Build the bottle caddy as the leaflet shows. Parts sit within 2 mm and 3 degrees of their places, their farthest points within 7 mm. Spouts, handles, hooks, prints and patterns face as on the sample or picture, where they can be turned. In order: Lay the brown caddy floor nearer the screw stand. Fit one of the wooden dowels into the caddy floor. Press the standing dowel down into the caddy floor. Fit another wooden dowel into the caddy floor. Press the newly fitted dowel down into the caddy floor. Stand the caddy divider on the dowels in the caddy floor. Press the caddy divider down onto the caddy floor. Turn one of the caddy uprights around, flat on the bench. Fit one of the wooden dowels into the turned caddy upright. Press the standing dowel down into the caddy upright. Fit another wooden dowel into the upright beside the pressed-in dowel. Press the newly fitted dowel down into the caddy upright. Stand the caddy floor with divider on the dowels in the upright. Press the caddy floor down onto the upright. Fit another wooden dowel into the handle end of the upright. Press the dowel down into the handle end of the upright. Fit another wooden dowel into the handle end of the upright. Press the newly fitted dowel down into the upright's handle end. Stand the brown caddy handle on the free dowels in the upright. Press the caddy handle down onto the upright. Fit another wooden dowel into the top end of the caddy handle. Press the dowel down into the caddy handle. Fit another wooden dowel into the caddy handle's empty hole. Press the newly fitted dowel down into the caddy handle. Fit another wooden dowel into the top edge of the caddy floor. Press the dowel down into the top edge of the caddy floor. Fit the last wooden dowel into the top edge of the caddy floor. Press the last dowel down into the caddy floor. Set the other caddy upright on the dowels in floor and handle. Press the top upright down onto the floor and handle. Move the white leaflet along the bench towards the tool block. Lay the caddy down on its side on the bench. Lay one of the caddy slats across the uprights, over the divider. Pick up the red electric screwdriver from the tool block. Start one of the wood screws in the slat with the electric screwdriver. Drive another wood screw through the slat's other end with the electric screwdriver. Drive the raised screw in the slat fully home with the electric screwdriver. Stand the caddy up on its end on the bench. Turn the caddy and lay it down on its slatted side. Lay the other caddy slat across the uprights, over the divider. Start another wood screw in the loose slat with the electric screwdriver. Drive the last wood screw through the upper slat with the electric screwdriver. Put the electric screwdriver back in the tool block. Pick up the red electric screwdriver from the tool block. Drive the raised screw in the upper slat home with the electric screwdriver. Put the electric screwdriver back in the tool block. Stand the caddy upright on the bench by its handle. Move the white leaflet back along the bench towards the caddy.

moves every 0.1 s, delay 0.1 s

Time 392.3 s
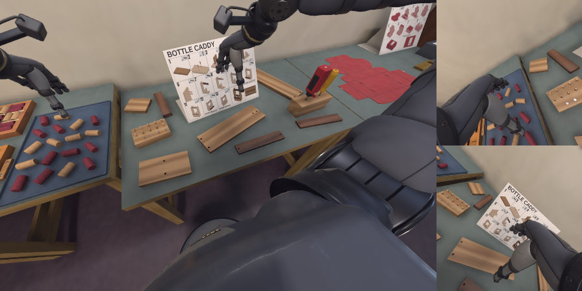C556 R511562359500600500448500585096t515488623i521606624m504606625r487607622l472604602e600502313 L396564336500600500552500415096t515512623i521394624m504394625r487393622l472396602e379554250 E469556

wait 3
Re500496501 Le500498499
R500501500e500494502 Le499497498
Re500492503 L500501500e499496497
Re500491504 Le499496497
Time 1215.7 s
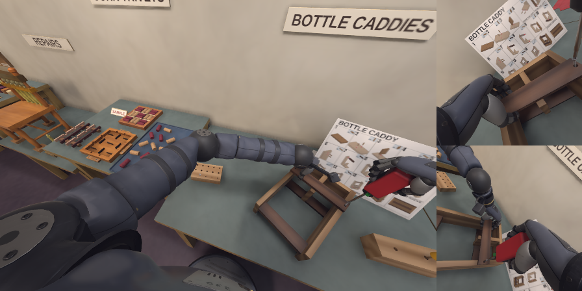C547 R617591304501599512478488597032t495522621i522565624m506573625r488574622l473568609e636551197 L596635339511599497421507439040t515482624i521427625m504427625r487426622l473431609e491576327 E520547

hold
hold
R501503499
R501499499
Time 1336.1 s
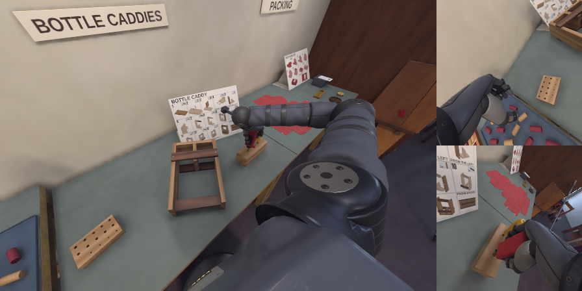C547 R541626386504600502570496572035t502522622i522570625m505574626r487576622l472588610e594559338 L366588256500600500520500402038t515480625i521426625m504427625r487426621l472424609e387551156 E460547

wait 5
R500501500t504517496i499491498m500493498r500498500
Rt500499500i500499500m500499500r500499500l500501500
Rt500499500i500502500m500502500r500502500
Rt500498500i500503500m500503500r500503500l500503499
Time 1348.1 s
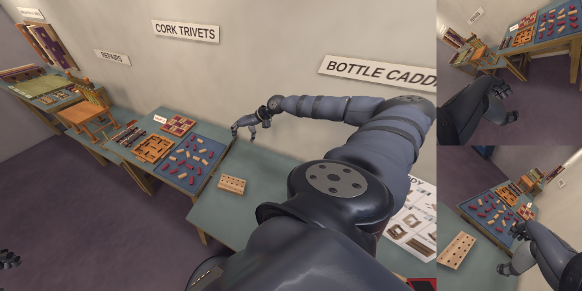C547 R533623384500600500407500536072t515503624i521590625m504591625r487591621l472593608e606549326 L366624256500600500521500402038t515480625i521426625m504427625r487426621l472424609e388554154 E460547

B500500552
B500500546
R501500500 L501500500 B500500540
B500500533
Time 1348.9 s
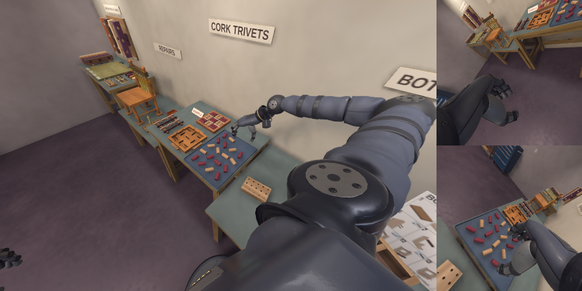C547 R533623384500600500407500536072t515503624i521590625m504591625r487591621l472593608e608549324 L366624256500600501520500402038t515480625i521426625m504427625r487426621l472424609e387554157 E460547

B494500501
B484500500
R501499498 B472500500
B462500499
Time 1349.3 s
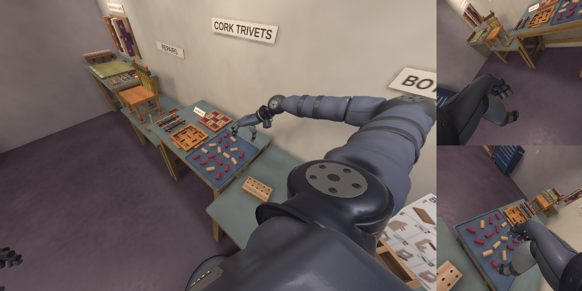C547 R534623384500600499407501536072t515503624i521590625m504591625r487591621l472593608e611549321 L366624256500600500520500402038t515480625i521426625m504427625r487426621l472424609e389554155 E460547

B452500499
B444500500
B438500500
B435500500
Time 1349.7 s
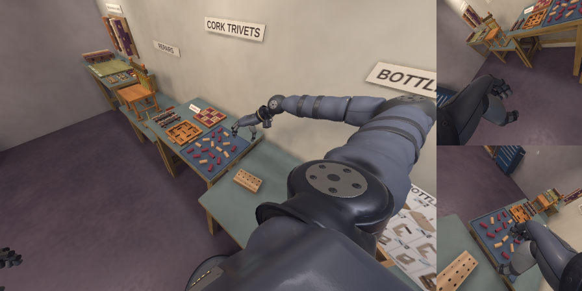C547 R533623384500600500407500536072t515503624i521590625m504591625r487591621l472593608e611549321 L366624257500600500520500402038t515480625i521426625m504427625r487426621l472424609e388554155 E460547

B433500500
B433500500
B436500500
B440500500
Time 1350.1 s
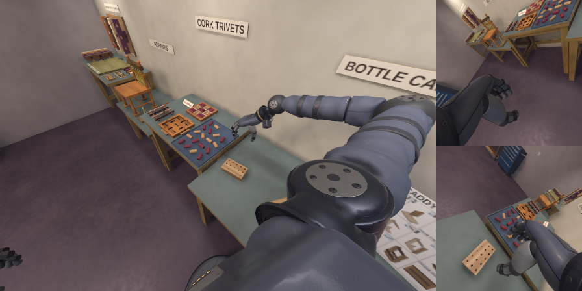C547 R533623384500600500407500536072t515503624i521590625m504591625r487591621l472593608e610549321 L366624257500600500520500402038t515480625i521426625m504427625r487426621l472424609e388554155 E460547

B447500500
B455500500
B464500500
B475500500
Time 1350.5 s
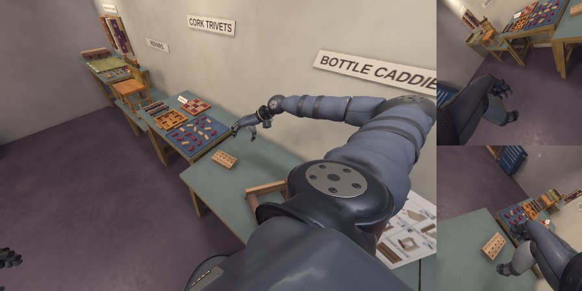C547 R533623384500600500407500536072t515503624i521590625m504591625r487591621l472593608e609549323 L366623257500600501520501402038t515480625i521426625m504427625r487426621l472424609e387554157 E460547

B487500500
B496500498
B500500491
B501500480
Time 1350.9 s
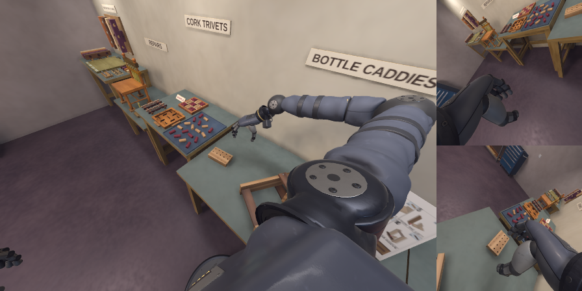C547 R533623384500600500407500536072t515503624i521590625m504591625r487591621l472593608e608549324 L366623257500600501520501402038t515480625i521426625m504427625r487426621l472424609e385554159 E460547

R501500500 B500500469
L503498500 B500500460
R504499499 B500500452
R502500500 B500500444
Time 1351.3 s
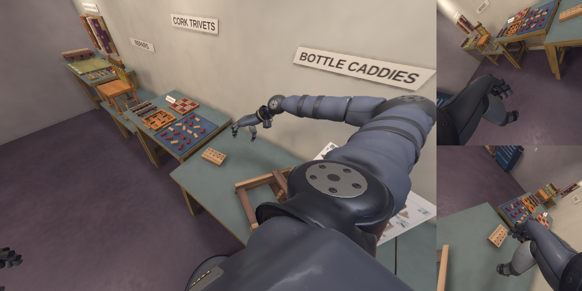C547 R533623384500600500407500536072t515503624i521590625m504591625r487591621l472593608e610549322 L366623257500600501520500402038t515480625i521426625m504427625r487426621l472424609e385554160 E460547

R500501501 B500500437
L499501502 B500500431
R501500500 L500500501 B500500426
R502500499500501500500 B500500422
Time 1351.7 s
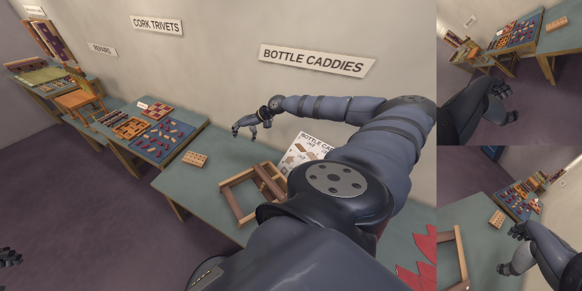C547 R534623384500600500407500536072t515503624i521590625m504591625r487591621l472593608e612549320 L366624257500600500520500402038t515480625i521426625m504427625r487426621l472424609e384554161 E460547

B500500420
B500500418
L500500500 B500500418
B500500419
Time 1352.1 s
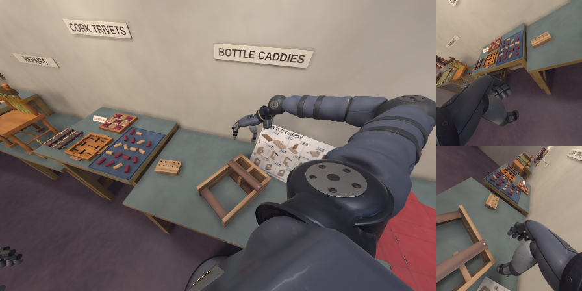C547 R534623384500600500407500537072t515503624i521590625m504591625r487591621l472593608e611549320 L366623257500600500520500402038t515480625i521426625m504427625r487426621l472424609e384554162 E460547

B500500422
B500500426
B500500431
B500500438
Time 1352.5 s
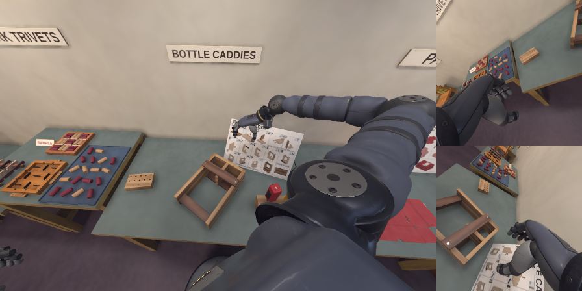C547 R534623384500600500407500537072t515503624i521590625m504591625r487591621l472593608e611549321 L366623257500600500520500402038t515480625i521426625m504427625r487426621l472424609e384554161 E460547

R499499500 B500500445
L499500499 B500500453
B500500462
R499500500 B500500471
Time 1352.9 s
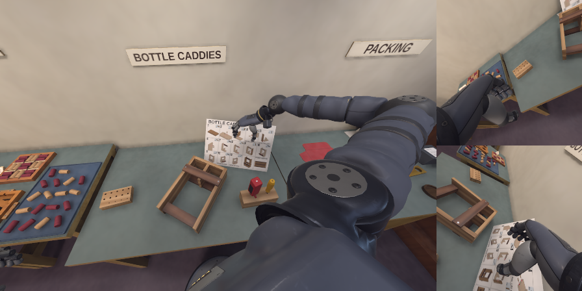C547 R534623384500600500407500537072t515503624i521590625m504591625r487591621l472593608e610549322 L366623257500600500520500402038t515480625i521426625m504427625r487426621l472424609e385554159 E460547

L500500498 B500500481
R499500499500499500500 B500500491
R498500499
hold
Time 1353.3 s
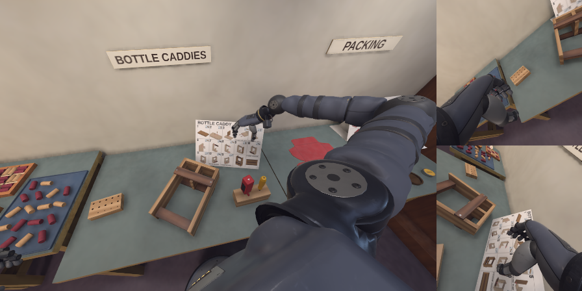C547 R533623384500600500407500536072t515503624i521590625m504591625r487591621l472593608e608549323 L366623257500600500520500402038t515480625i521426625m504427625r487426621l472424609e386554157 E460547

hold
hold
L500500500
hold
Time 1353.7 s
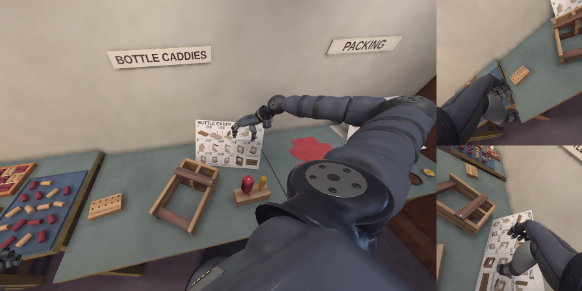C547 R533623384500600500407500536072t515503624i521590625m504591625r487591621l472593608e608549324 L366624257500600500520500402038t515480625i521426625m504427625r487426621l472424609e386554158 E460547

hold
R496501499499501500500t500502500i500498500m500497500r500497500l501498501
R490503498498503500500t501505500i500497500m500499500
R481506496495507499500t500502500i500498500m500498500
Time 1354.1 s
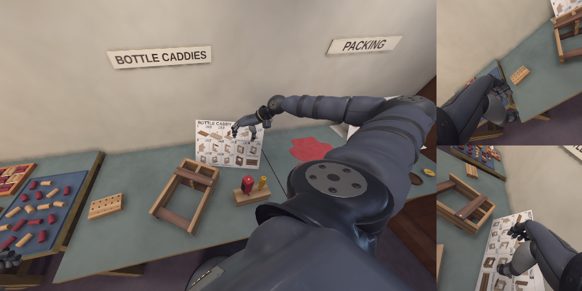C547 R532623384500600499407500537070t515504624i521589625m504589625r487590621l472592608e607549325 L366624257500600500520500402038t515480625i521426625m504427625r487426621l472424609e386554158 E460547

R473509494493510499500
R464512493492512498500
R459514491491514498500
R456515489492516498500
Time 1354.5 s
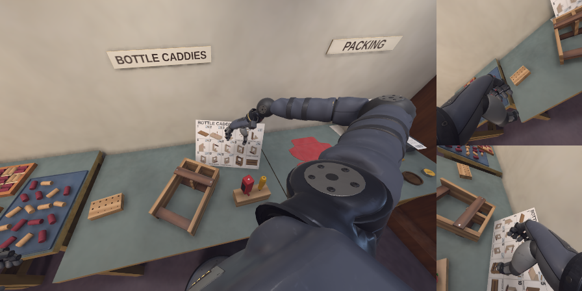C547 R519628381501599488414507550067t515506624i521588625m504588625r487588621l473591609e600554333 L366623257500600500520500402038t515480625i521426625m504427625r487426621l472424609e386554158 E460547

R455516488493517498500
R455518486495517499500
R455519484496517499500
R457520481498517500500
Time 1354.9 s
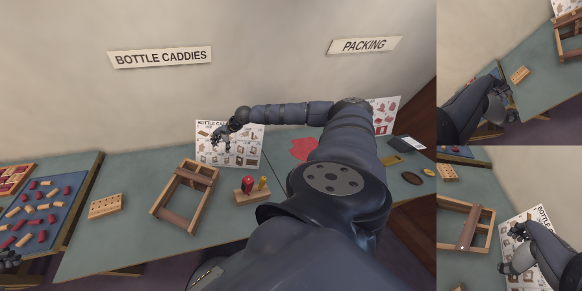C547 R500635375500598479429515569067t515506624i521588625m504588625r487588621l473591609e588562342 L366624257500600500520500402038t515480625i521426625m504427625r487426621l472424609e386554158 E460547

R458521478500517500500e468519516
R462521473500518501500e468520513
R465520470501518502500
R470521467501518502500
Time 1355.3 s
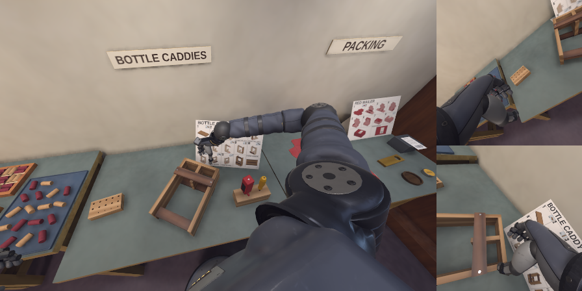C547 R483644364494597478448515584067t515506624i521588625m504588625r487588621l473591609e575571347 L366624257500600500520500402038t515480625i521426625m504427625r487426621l472424609e386554158 E460547

R473520464501518502500
R476520462501519503500
R478520461501518503500e468532497
R481520461501518503500e466532494
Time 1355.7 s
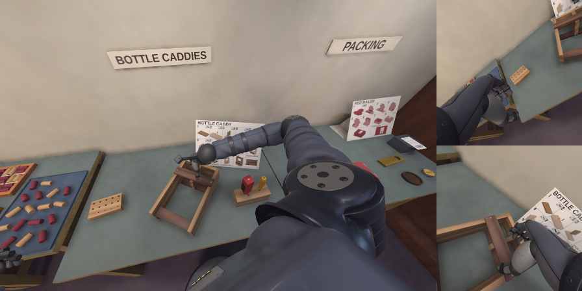C547 R471653349485597483472513595067t515506624i521588625m504588625r487588621l473591609e561585347 L366624257500600500520500402038t515480625i521426625m504427625r487426621l472424609e386554158 E460547

R482520460502518503500e465535490
R483521461504517504500e465537484
R484523462504517504500e465538479
R484524463505517504500e464537474
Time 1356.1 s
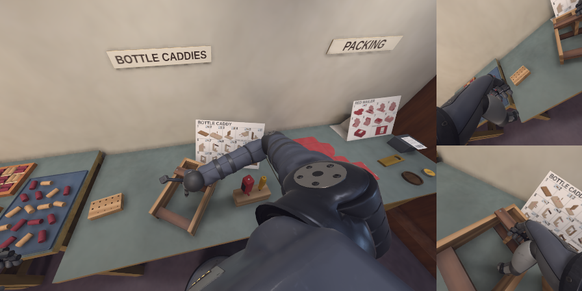C547 R463661333476597492497508600067t515506624i521588625m504588625r487588621l473591609e547600341 L366623257500600500520500402038t515480625i521426625m504427625r487426621l472424609e386554158 E460547

R484524464506517504500e464536470
R485524465506516504500e466534466
R486525466506516504500e468531463
R487522470506514504500
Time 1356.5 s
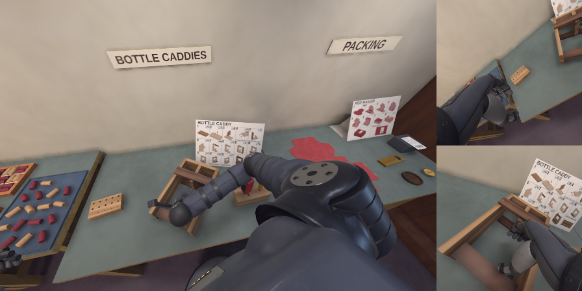C547 R456672318470595506521500598067t515506624i521588625m504588625r487588621l473591609e532614327 L366624257500600500520500402038t515480625i521426625m504427625r487426621l472424609e386554158 E460547

R489518475505512504500
R492513482504508503500
R496508489503505502500
R499504495e499506490
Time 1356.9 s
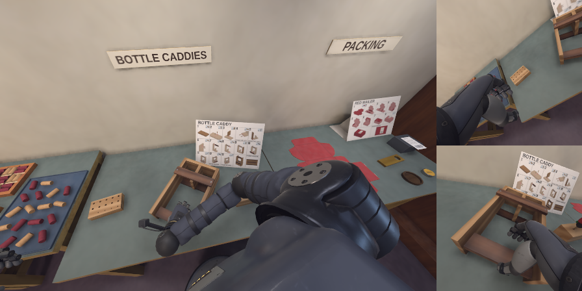C547 R452679309467593518536495593067t515506624i521588625m504588625r487588621l473591609e525621316 L366624257500600500520500402038t515480625i521426625m504427625r487426621l472424609e386554158 E460547

hold
hold
hold
hold
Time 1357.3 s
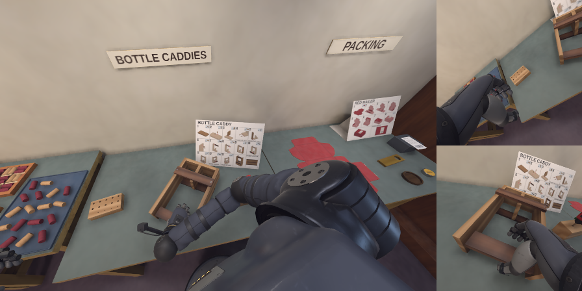C547 R452679308467593519537494593067t515506624i521588625m504588625r487588621l473591609e525622315 L366623257500600500520500402038t515480625i521426625m504427625r487426621l472424609e386554158 E460547

hold
R500500501
R500501501
hold
hold
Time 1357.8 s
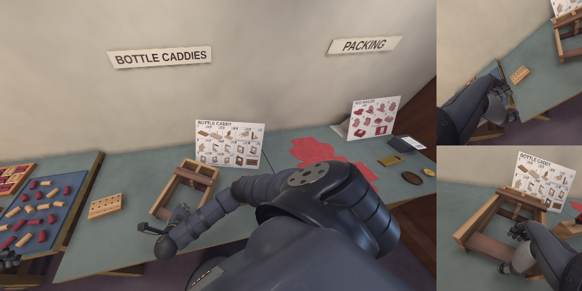C547 R452680309467593519537494593067t515506624i521588625m504588625r487588621l473591609e525622315 L366623257500600500520500402038t515480625i521426625m504427625r487426621l472424609e386554158 E460547

R500500500
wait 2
R500502500
R500505500
R499510500
R498513501
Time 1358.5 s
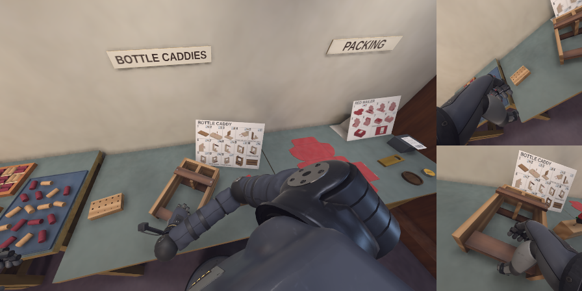C547 R451682309467593519537494593067t515506624i521588625m504588625r487588621l473591609e525622314 L366623257500600500520500402038t515480625i521426625m504427625r487426621l472424609e386554158 E460547

R496515502
R495515503
R496512502
R498508501
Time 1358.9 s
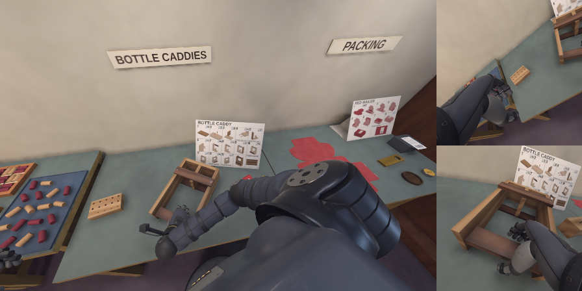C547 R450688310467593519537494593067t515506624i521588625m504588625r487588621l473591609e524623312 L366623257500600500520500402038t515480625i521426625m504427625r487426621l472424609e386554158 E460547

R499504500
hold
hold
Rt500505500i500495500m500496500r500495500l500495501
Rt500513500i500487500m500488500r500487500l500487501
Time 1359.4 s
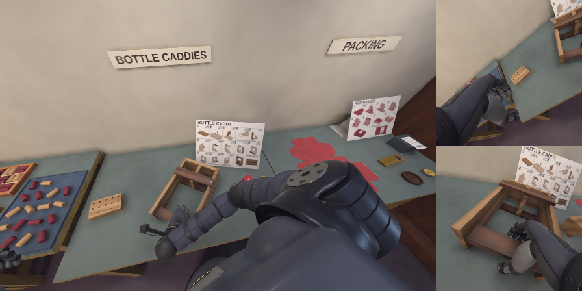C547 R449689309467593519537494593066t515506624i521587625m504588625r487587621l473589609e523623311 L366623257500600500520500402038t515480625i521426625m504427625r487426621l472424609e386554158 E460547

Rm500488500
Rt500511500i500488500m500488500r500488500l500491499
Rt500510500i500495500m500489500r500495500l500491499
Rt500504500m501500500r500497500l500496500
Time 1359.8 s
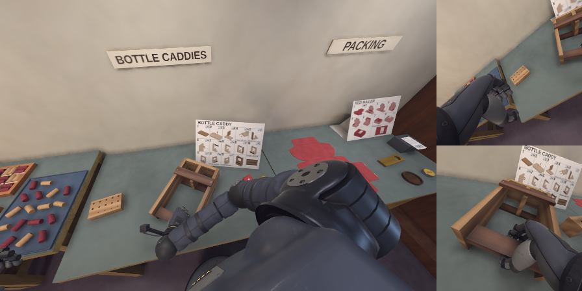C547 R449689310467593519537494593042t515518625i521574626m504574626r487574622l473575609e524623311 L366623257500600500520500402038t515480625i521426625m504427625r487426621l472424609e386554158 E460547

Rt502518496i499491498m500498499r501498500l500499500
Rt503532490i499484496m500495497r501496499l500499500
Rt503534488i499482495m500492497r501495499
Rt503536488i499478494m500488497
hold
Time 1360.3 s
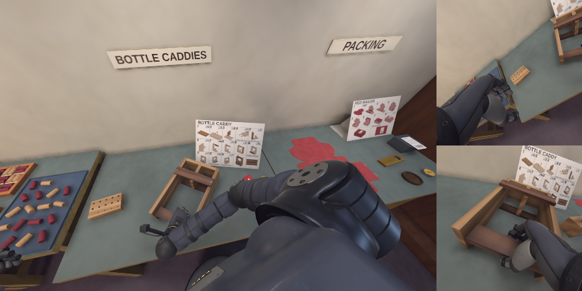C547 R449689309467593519537494593039t515520624i521574625m503574625r488573622l473575609e524623311 L366623257500600500520500402038t515480625i521426625m504427625r487426621l472424609e386554158 E460547

hold
Rm501489497l500497500
hold
hold
R500499500
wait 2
R500495499498501501500
R501491500496501502500
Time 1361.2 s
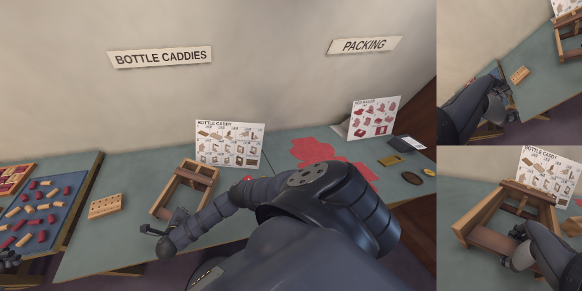C547 R449688310467593518537496593039t515520624i521574625m504574625r488573622l472574609e524623312 L366623257500600500520500402038t515480625i521426625m504427625r487426621l472424609e386554158 E460547

R501484500493500502500e507494513
R502476499491500503500e511492517
R501469499488500505500e515492518
R501465499486500506500e517492518
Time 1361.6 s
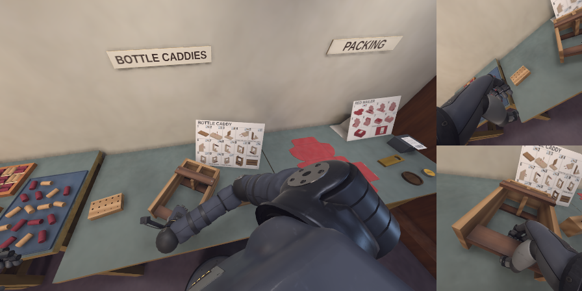C547 R450680309462592505536510593039t515520624i521574625m504574625r488573622l472574609e529620318 L366624257500600500520500402038t515480625i521426625m504427625r487426621l472424609e386554157 E460547

R501461499486500506500e516492516
R500460498486500505500e513492514
R499461496486500505500e511492512
R499461495486500506500e509492511
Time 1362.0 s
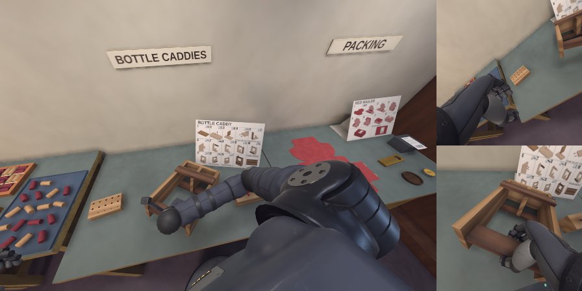C547 R450664307454588485535533588039t515520624i521574625m504574625r488573622l472574609e536617324 L366623257500600500520500402038t515480625i521426625m504427625r487426621l472424609e386554157 E460547

R499462496486501506500r500495499l502497500e509493510
R500463498485500506500e509493509
R501466500485500505500e511493509
R501468502486500505500l501499500e511492509
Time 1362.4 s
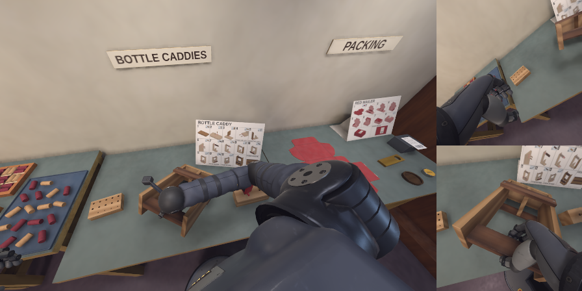C547 R449648306447578467531554578039t515520624i521574625m504574625r487573622l473574609e540614328 L366624257500600500520500402038t515480625i521426625m504427625r487426621l472424609e386554157 E460547

R502470505486500506500e513492509
R504471508486500506500e516492509
R506474512485500505500e519490509
R508476517485500506500e522488509
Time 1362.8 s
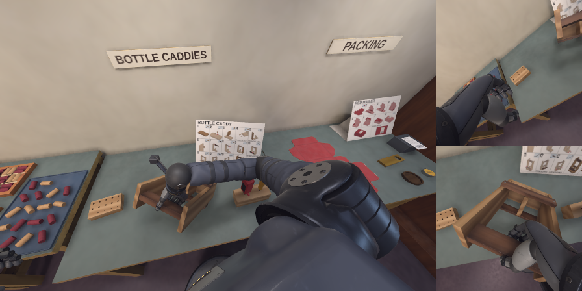C547 R450636309440564452526572565039t516521624i520575625m504575625r487573622l473574609e547610332 L366624257500600500520500402038t515480625i521426625m504427625r487426621l472424609e386554157 E460547

R510479523486500506500e525488508
R511481526486499505500e525487508
R512483529485499505500e524486507
R513485531485500506500t501534488i500477494r500494498l500499500
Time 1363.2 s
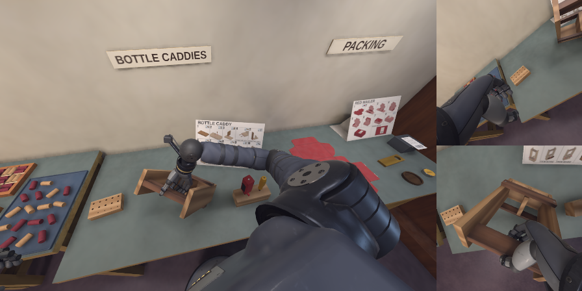C547 R454628320436547440519586548039t516521624i521575625m504575625r487573622l473575609e558605334 L366624257500600500520500402038t515480625i521426625m504427625r487426621l472424609e386554157 E460547

R514487534486500506500
R515488535486500505500
R514490534487500505500
R513492530488499505500
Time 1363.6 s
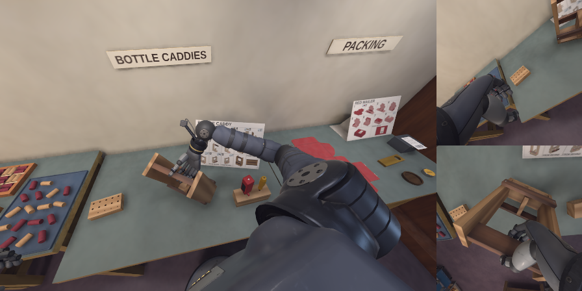C547 R460623335432528433511595529039t515522624i521575625m504576625r486574622l472575609e566601335 L366624256500600500520500402038t515480625i521426625m504427625r487426621l472424609e386554157 E460547

R511494526490499504500
R509494522491499503500
R508494520492500503500t501532489m500486496l501497500
R509494519493500503500
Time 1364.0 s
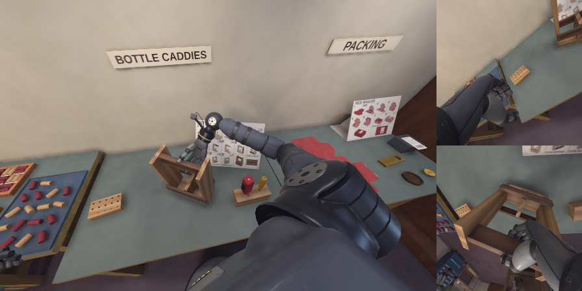C547 R465622345431514429505599514039t516524623i521577626m504577626r486575622l473577609e567600335 L366624256500600500520500402038t515480625i521426625m504427625r487426621l472424609e386554157 E460547

R509494519493500502500i500473493
R509494519493500502500t498530490r502493498
R508494518494500502500
R506495514495500502500
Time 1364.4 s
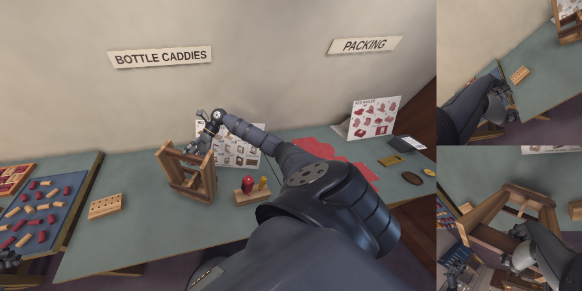C547 R468621354431504428501600504039t517524624i522577626m503577626r487575622l474576609e565600337 L366624256500600500520500402038t515480625i521426625m504427625r487426621l472424609e386554157 E460547

R504495509497500502500
R503496504498500501500
R502496501
hold
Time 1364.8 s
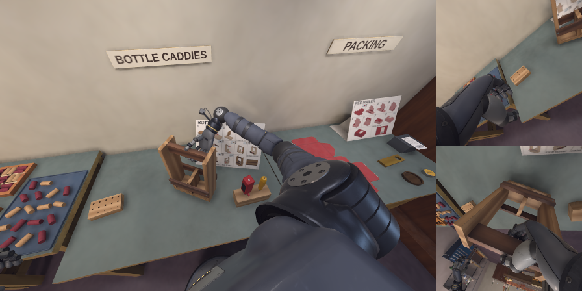C547 R469620357431500428500600500039t516523624i523577626m504577626r487575621l474576609e564600337 L366624256500600500520500402038t515480625i521426625m504427625r487426621l472424609e386554157 E460547

hold
hold
hold
hold
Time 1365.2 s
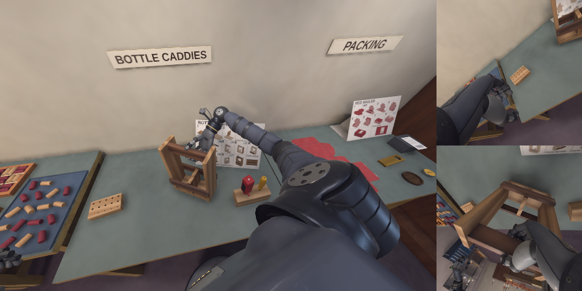C547 R469620357431500428500600500039t516523624i523577626m504577626r487575621l474576609e563600337 L366624256500600500520500402038t515480625i521426625m504427625r487426621l472424609e386554157 E460547

Ri498473493m501484495r500494499l499497500
R501496497
hold
hold
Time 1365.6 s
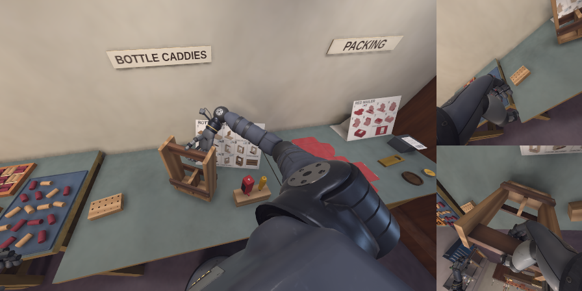C547 R469620357431500428500600500039t516523624i522577626m504577626r487575622l473576609e564600337 L366624256500600500520500402038t515480625i521426625m504427625r487426621l472424609e386554157 E460547

R501496498
hold
hold
hold
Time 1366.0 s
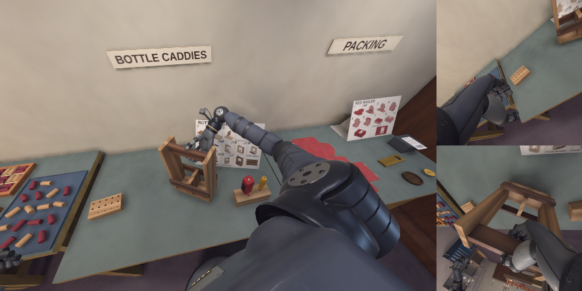C547 R469620357431500428500600500039t516523624i522577626m504577626r487575622l473576609e564600337 L366624256500600500520500402038t515480625i521426625m504427625r487426621l472424609e386554157 E460547

hold
Rt498530490
hold
hold
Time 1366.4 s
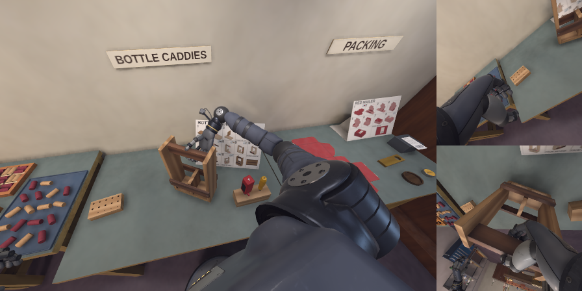C547 R470620357431500428500600500039t515523624i522577626m504577626r487575622l473576609e564600337 L366624256500600500520500402038t515480625i521426625m504427625r487426621l472424609e386554157 E460547

R501494495
R501492491500499500500
R502489484500497500500
R502488476500496501500
